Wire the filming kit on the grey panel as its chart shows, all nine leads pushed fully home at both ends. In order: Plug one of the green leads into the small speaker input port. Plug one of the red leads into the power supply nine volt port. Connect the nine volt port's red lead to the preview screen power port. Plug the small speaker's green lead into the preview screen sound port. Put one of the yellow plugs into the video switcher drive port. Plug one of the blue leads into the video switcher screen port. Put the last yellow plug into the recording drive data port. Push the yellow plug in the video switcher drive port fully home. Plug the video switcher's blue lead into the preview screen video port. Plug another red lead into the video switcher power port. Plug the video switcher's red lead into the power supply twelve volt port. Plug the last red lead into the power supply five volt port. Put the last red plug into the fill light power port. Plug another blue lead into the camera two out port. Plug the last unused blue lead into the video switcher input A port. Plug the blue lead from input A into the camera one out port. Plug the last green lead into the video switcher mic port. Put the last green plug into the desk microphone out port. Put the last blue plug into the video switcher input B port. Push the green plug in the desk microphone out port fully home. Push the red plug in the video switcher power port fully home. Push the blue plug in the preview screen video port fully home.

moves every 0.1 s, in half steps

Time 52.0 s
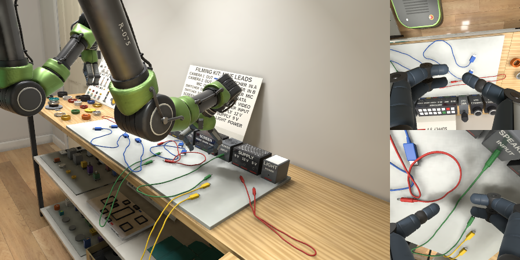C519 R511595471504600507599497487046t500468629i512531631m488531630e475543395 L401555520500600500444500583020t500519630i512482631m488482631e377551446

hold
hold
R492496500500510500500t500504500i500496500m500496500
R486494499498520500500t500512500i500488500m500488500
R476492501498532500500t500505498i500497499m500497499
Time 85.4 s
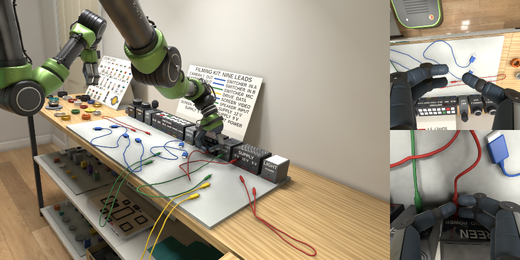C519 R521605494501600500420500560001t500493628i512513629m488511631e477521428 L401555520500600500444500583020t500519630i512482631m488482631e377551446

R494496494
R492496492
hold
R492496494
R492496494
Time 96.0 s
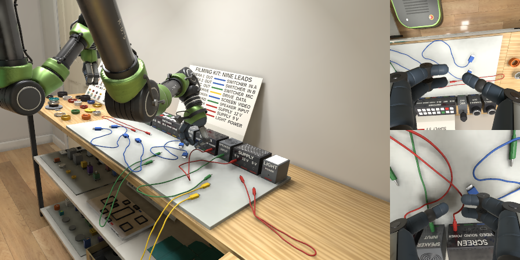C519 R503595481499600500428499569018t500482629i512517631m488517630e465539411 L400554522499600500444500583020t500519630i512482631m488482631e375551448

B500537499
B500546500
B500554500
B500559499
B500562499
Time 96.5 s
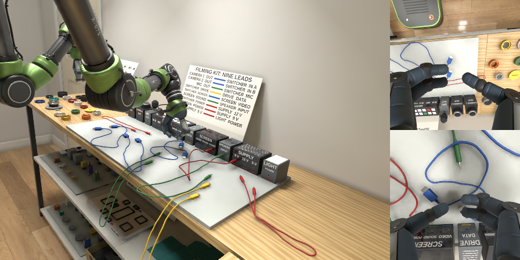C519 R485595501500600500428500569018t500482629i512517631m488517630e448538428 L381555542500600500444500583020t500519630i512482631m488482631e359551465

B500563499
B500563499
B500561499
B500557500
B500551500
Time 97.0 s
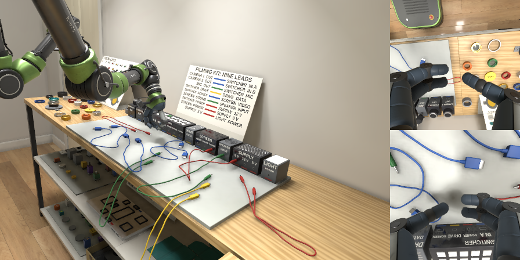C519 R463595523500600500428500570018t500482629i512517631m488517630e426539450 L359555564500600499445500583020t500519630i512482631m488482631e337551488

B500543500
R502500494 B500533499
B500522500
B500511500
hold
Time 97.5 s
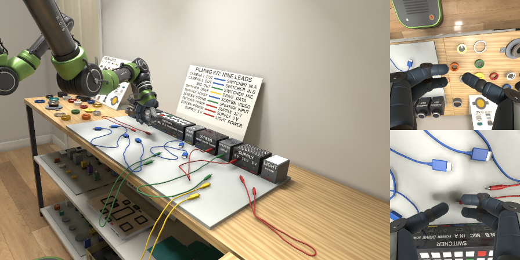C519 R454595532500600500428500570018t500482629i512517631m488517630e416539461 L351555573500600499445500583020t500519630i512482631m488482631e326551499

hold
hold
hold
hold
R511496486500498500500t500499500i500501500m500501500
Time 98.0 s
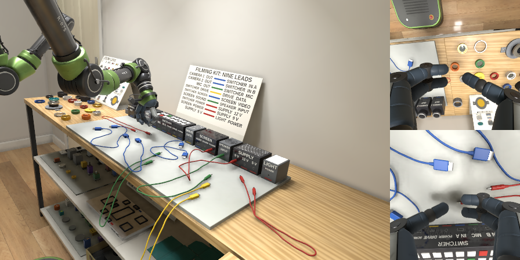C519 R455595532500600500428500570018t500482629i512517631m488517630e416539461 L351555573500600500445500583020t500519630i512482631m488482631e327551499

R527492469502496500500
R548488448502492500500
R563484430504490498500
R573482411
R582480393500494498500
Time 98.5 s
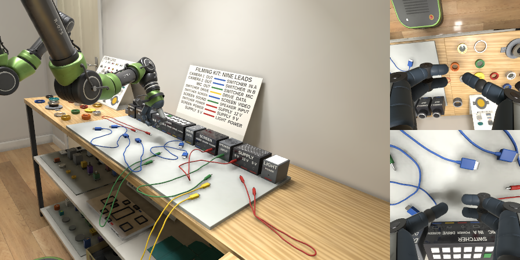C519 R465593521500600502425499566020t500481629i512518631m488518630e417542454 L351555573500600500445500583020t500519630i512482631m488482631e327551499

R587482377498496500500
R593484367496500502500
R595490363
R599492362
R601498364
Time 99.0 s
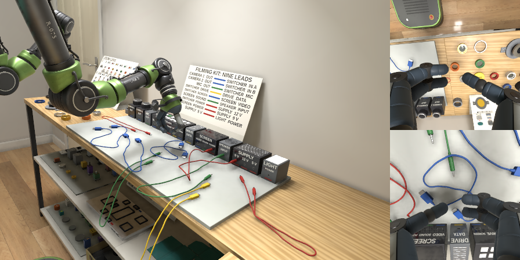C519 R483591496499600500425499566020t500481629i512518631m488518630e419547440 L351555573500600500445500583020t500519630i512482631m488482631e327551499

R603498364
R603502366
R601504370498498498500
R595510377
R588512385
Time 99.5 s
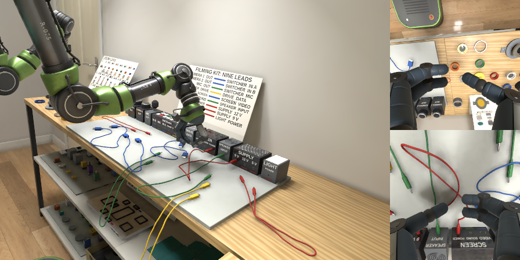C519 R503592471498600500424499565020t500481629i512518631m488518630e421548432 L351555573500600500445500583020t500519630i512482631m488482631e327551499

R578514397500498498500
R567514408500496498500
R555514424
R544512436
R534510449500498496500
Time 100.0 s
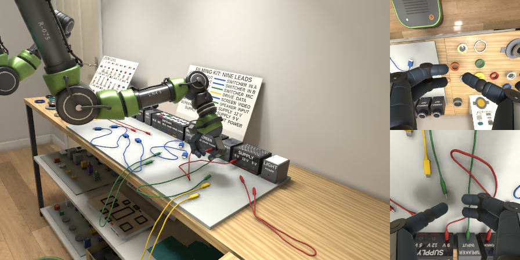C519 R515594454499600500423499564020t500481629i512518631m488518630e425548428 L351555573500600500445500583020t500519630i512482631m488482631e327551499

R525508461
R517504475
hold
hold
hold
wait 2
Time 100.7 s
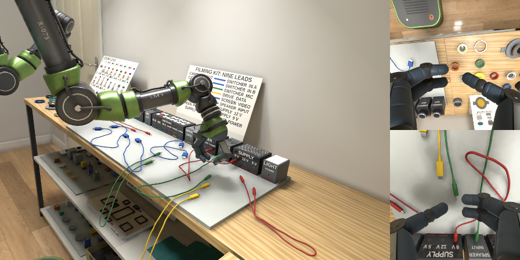C519 R518595450500600500423500563020t500481629i512518631m488518630e426548427 L351555573500600500445500583020t500519630i512482631m488482631e327551499

hold
R496500500
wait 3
R496506498500496500500
R494516496500492500500
R490530492500486500500
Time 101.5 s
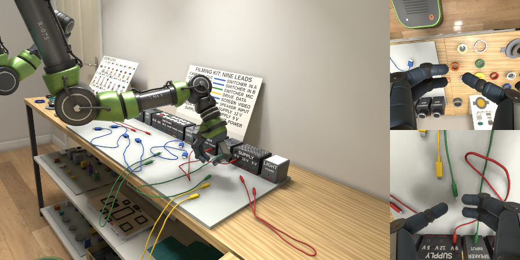C519 R518596450500600500422500562020t500481629i512518631m488518630e425548427 L351555573500600500445500583020t500519630i512482631m488482631e327551499

R490540490500482500500
R490544490500482500500
R492546492500486500500
R494544494500490500500
R496540496
